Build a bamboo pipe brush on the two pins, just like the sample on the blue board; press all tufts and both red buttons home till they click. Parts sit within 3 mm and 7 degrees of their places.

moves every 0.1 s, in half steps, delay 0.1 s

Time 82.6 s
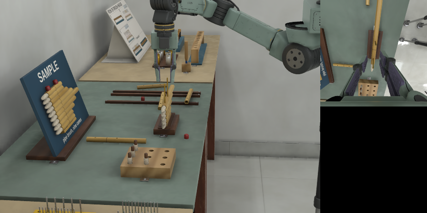C519 R502613667500600499600500503032e553575740

R469442479501398498500e467506453
R460462474501392498500e468502449
R453476472502394501500e477486448
R449486468501394503500e476492446
R447496468499394502500
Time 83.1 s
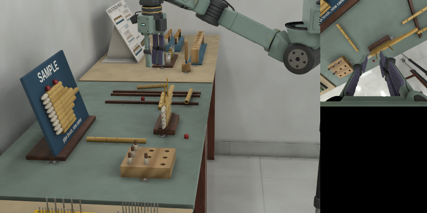C519 R492600661500600500557500582032e545572727

R446508467500394500500
R447516468500394500500
R450522467499394502500e483500450
R449526468499394502500
R451528469499394502500
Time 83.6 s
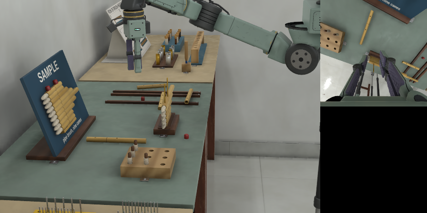C519 R478603652501600500463500593032e539574712

R454534472499396502500
R456538473499396502500
R458540474499394502500
R458546474499392502500
R461548477499394502500
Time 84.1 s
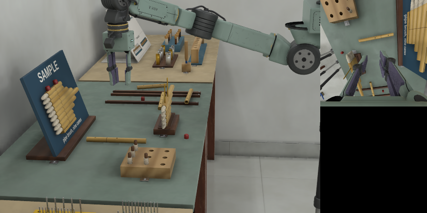C519 R467612645501600500403501522032e534579699

R465550480499396502500
R468550481499394502500
R472554482499394502500
R474556483499394502500
R477562486499396502500
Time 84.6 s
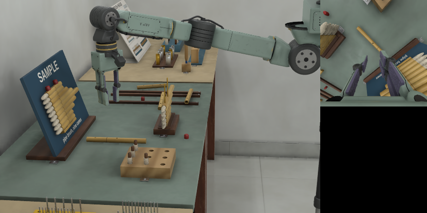C519 R458626640501600500427500432032e532586688

R480566489499404502500
R485570493499426502500
R492566493499450502500
R497552497502476501500
R498534499500492500500
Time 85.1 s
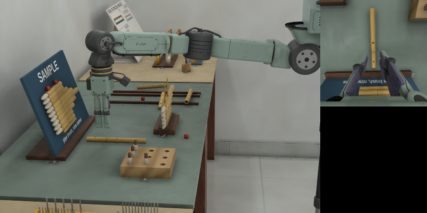C519 R454643637500600500486500401032e530594684

R500520500
R500512500
R500506500
hold
hold
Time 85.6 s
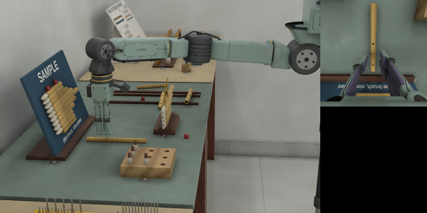C519 R454647637500600500487500401032e530597685

R499514502
R499530502
R501536503
R500528500500500500495
R500520500
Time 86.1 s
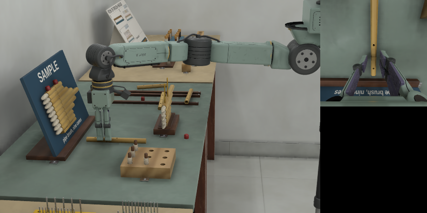C519 R454653638500600500487500401032e529600687

R500514500
hold
hold
R501498498500500500473
hold
